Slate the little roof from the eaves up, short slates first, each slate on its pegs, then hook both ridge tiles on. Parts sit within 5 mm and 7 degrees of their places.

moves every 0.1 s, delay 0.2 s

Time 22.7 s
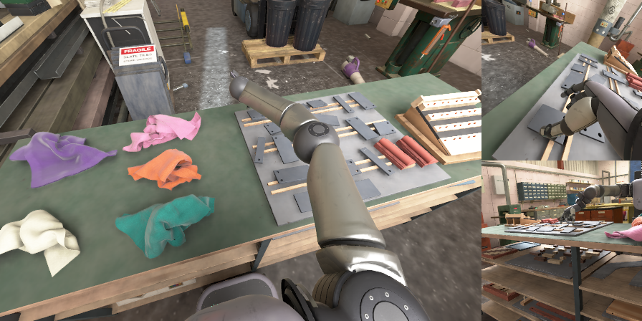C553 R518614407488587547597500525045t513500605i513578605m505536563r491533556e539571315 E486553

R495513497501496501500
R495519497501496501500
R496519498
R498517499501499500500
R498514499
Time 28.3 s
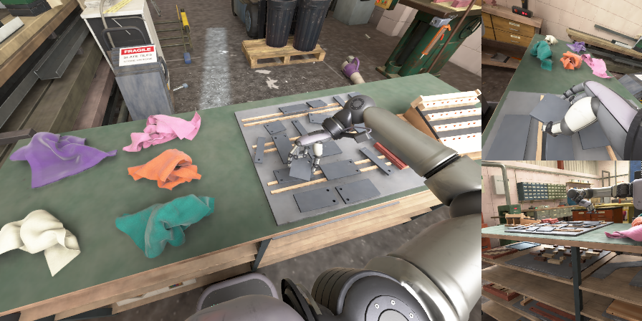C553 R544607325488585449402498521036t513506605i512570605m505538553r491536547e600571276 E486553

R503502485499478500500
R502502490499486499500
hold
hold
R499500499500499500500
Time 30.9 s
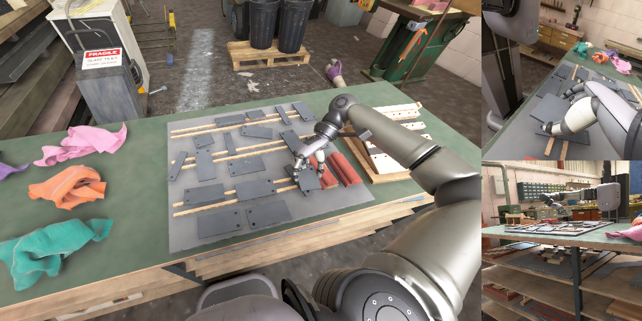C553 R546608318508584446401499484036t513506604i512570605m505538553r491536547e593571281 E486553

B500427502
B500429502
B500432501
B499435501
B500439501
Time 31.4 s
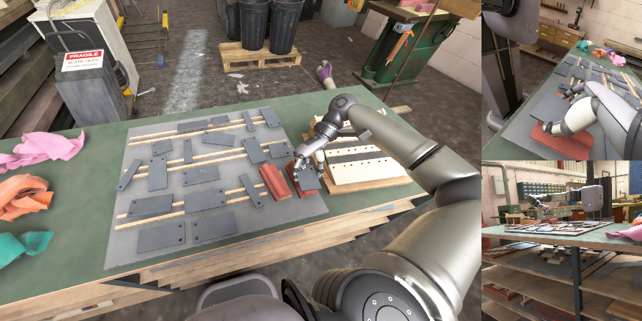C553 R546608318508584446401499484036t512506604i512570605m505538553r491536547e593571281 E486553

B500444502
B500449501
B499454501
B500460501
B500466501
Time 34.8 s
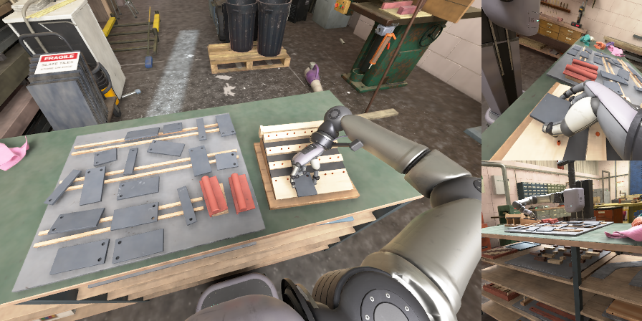C553 R547617318508584446401499484036t512506604i512570605m505538553r491536547e597572282 E486553

Rt500498500i500501500
Rt499497500i500502500
Rt499496500i500503500
R500499500t499492500i500508500m500499502r500499502
Rt500487499i500512499m500500505r500498505
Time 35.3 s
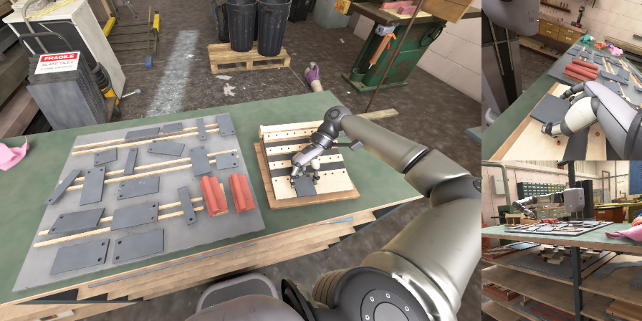C553 R547617318508584446401499484039t512504604i512573606m505538553r491536547e597572282 E486553

Rt501487498m500500505r500498506
Rt501494499m500500505r500499505
Rt501500500m500500505r500499504
Rt500503501
R499499499m500500503
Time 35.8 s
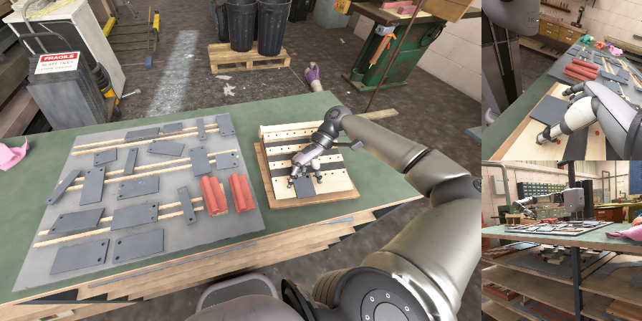C553 R547617319508584446401499484059t512490603i512585605m505537558r491534553e596572282 E486553

R499497499r500500501
R499494498
R499489498
R499482497
R498472499501503500500
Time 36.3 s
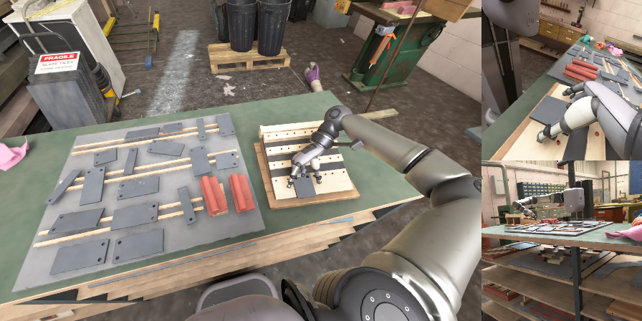C553 R547616318508584446401499484056t512493604i512585605m505537562r491533555e597572282 E486553

R495463502502508500500
R492459507503516500500
R489461513504524500500
R487467519506531500500
R485473524507535499500
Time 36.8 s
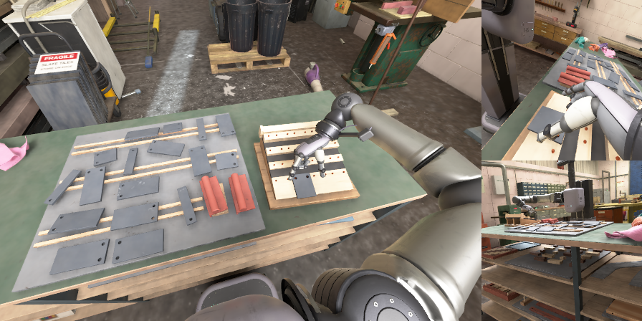C553 R545605319504585447400499491056t512493604i512585605m505537562r491534556e598570280 E486553

R483478528507537498500
R480482531507538497500
R478485533507538497500
R477488535507538496500
R476491536507538496500
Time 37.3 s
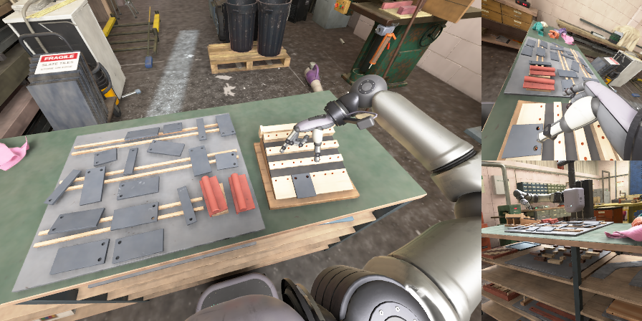C553 R539594329482589459408500539056t512493604i512585605m505537562r491534556e600569275 E486553

R474493537506538495500
R473495538505538494500
R472497538504538494500e486492524
R472499538504539493500
R471501537503539493500
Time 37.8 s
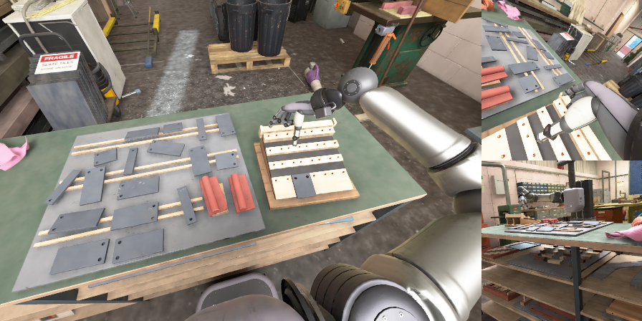C553 R529591345472594480442500581056t512493604i512585605m505537562r491534556e599567278 E486553

R472502537503539493500
R472504535502539492500
R473506533501539492500
R474507531500539492500e449485540
R475509529499540492500e442488539
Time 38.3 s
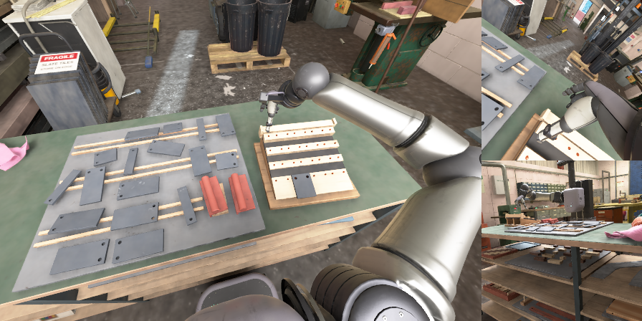C553 R516591363477597499499501600056t512493604i512585605m505537562r491534556e584559296 E486553

R477511526498540492500e439491535
R478513523497540492500e436494530
R480515520497539493500
R482519517496539494500
R485522515495539494500
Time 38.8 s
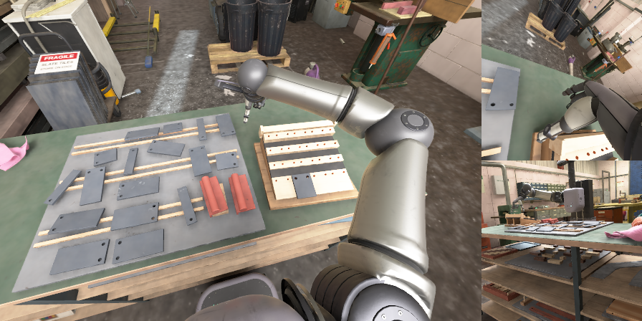C553 R508595374489599505548501588056t512493604i512585605m505537562r491534556e565556308 E486553

R487527511495536495500
R489533508496531496500
R492535505497522497500
R496531502498513499500e475523502
R499522500
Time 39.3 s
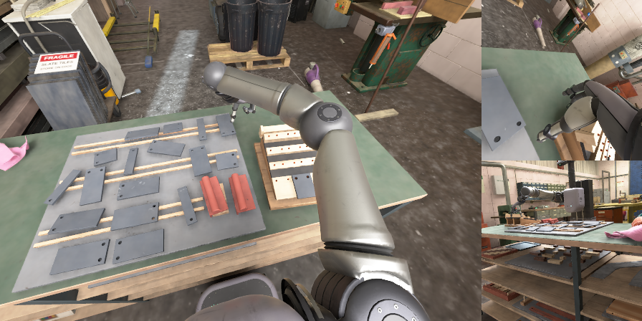C553 R503606380499600501586500551056t512493604i512585605m505537562r491534556e537559314 E486553

R500512499500502500500
hold
hold
hold
hold
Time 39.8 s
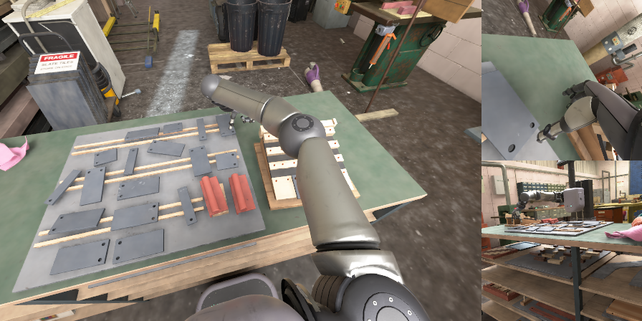C553 R502615381500600499591500540056t512493604i512585605m505537562r491534556e530566315 E486553

hold
hold
R500498499
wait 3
B500502500
B500508500
B500516500
B500526500
B500534500
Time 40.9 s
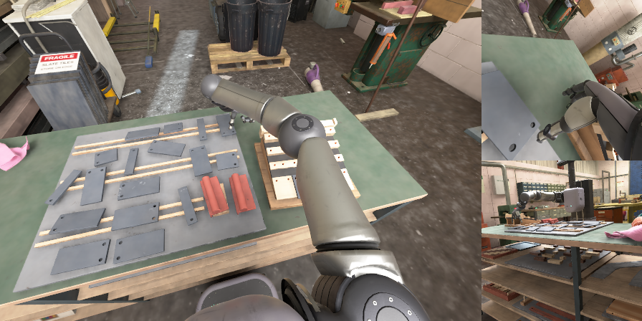C553 R501615381500600499591500541056t512493604i512585605m505537562r491534556e530566315 E486553

B500542500
B500549499
B500555499
B500560500
B500565500
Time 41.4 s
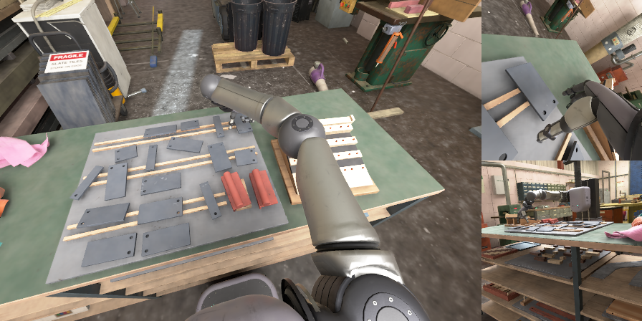C553 R501615381500600499591500541056t512493604i512585605m505537562r491534556e530565315 E486553

B500569500
B500571499
B499572499
B499572499
B500572500
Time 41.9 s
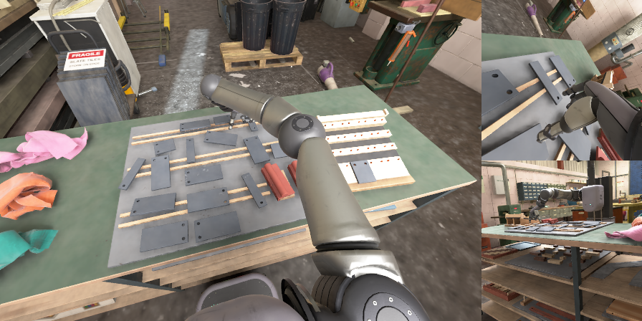C553 R502615381500600499591500541056t512493604i512585605m505537562r491534556e531565315 E486553

B500570500
B500567500
B500562500
B500557500
R501499499 B500552499
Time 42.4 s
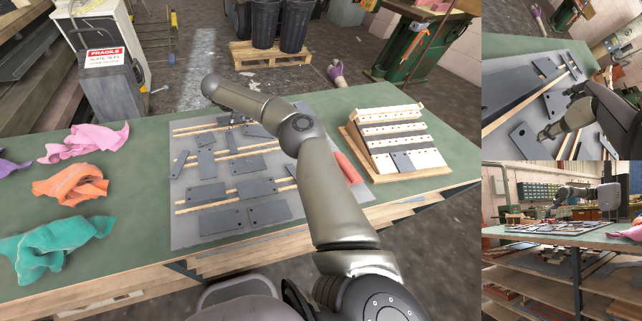C553 R502615381500600499591500541056t512493604i512585605m505537562r491534556e531566315 E486553

B500545499
B500537500
B500529500
B500521500
B500512500
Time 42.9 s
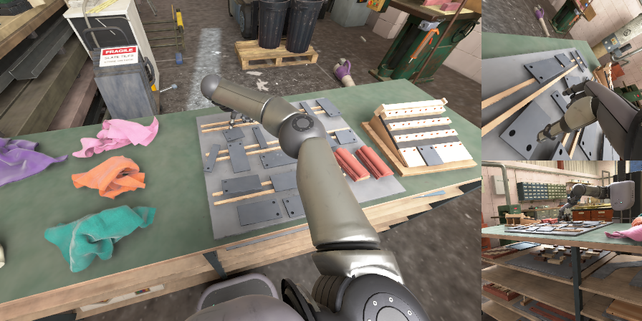C553 R502615381500600500591500541056t512493604i512585605m505537562r491534556e532566315 E486553

hold
hold
hold
hold
hold
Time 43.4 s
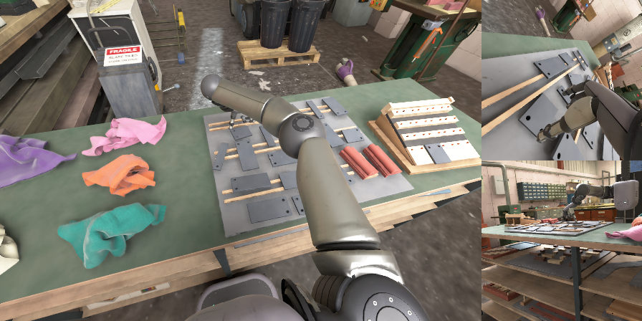C553 R502615381500600499591500540056t512493604i512585605m505537562r491534556e531565315 E486553

hold
hold
R497506499500502500500
R494513498501503500500
R493519498501503500500
